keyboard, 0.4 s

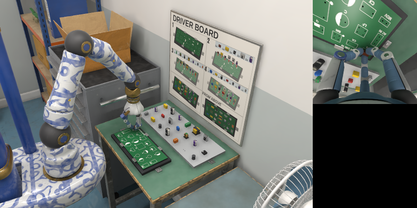R -108 847 1099, 0 100 0, -53 0 85, 8, tips 0 -13 146, 10 5 146, -11 5 147. Base. Camera 879, 0 55 84, 100 1 0

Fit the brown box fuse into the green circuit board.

> f3 x8
